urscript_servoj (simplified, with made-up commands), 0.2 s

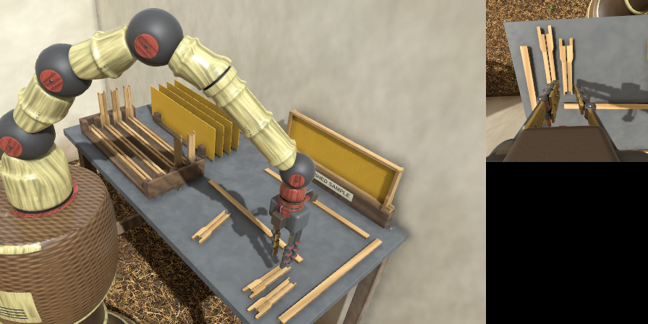R joints 88 36 18 81 0 45 129, 56 -664 86, 0 0 -100, 60 80 0, 34. Torso joints 265. Base. Camera -699 -638 895, 81 11 -58, 19 -98 8
servoj([1.5328, 0.6256, 0.3067, 1.4172, -0.0007, 0.7842, 2.2531])
rq_move(189)
set_torso([0.265])
set_base([0.000, 0.000, 0.0000])

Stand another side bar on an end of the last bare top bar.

servoj([1.5322, 0.6609, 0.3238, 1.4061, -0.0007, 0.7451, 2.2538])
set_base([0.000, 0.000, -0.0006])
